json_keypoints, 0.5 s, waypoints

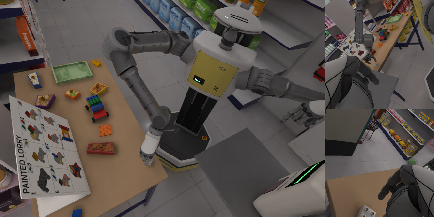R 594 -56 60, 0 0 -100, 99 11 0, 29, tips 13 20 134, 16 82 136, 7 47 80, -11 43 71. L 271 398 378, 0 1 -100, -42 91 1, 55, tips 11 -2 134, 16 -100 136, 7 -47 80, -11 -44 71. Base. Camera 923 55 867, -60 -20 -77, -49 86 16
{"right": {"points": [593.6, -56.7, 179.9, 569.3, -58.9, 59.9, 617.8, -53.7, 59.9], "thumb": [13.5, 19.5, 134.1], "index": [16.4, 82.0, 135.6], "middle": [6.6, 47.0, 80.3], "ring": [-10.7, 43.3, 71.4]}, "left": {"points": [270.8, 397.5, 498.2, 254.7, 432.2, 378.4, 286.3, 364.1, 377.9], "thumb": [10.6, -2.0, 133.8], "index": [16.2, -99.7, 135.5], "middle": [6.6, -46.7, 80.2], "ring": [-11.1, -43.8, 71.3]}, "base": [0.0, 0.0, 0.000]}

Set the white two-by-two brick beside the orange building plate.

{"right": {"points": [591.0, -55.1, 139.0, 566.6, -58.2, 19.0, 615.3, -52.9, 19.0], "thumb": [13.4, 19.4, 134.2], "index": [16.3, 82.4, 135.2], "middle": [6.6, 47.1, 79.9], "ring": [-10.7, 43.3, 70.9]}, "left": {"points": [270.8, 397.6, 498.1, 254.9, 432.2, 378.3, 286.4, 364.3, 377.8], "thumb": [10.2, -2.7, 133.8], "middle": [6.6, -46.7, 80.3], "ring": [-11.1, -44.1, 70.5]}, "base": [-0.1, 0.1, 0.000]}
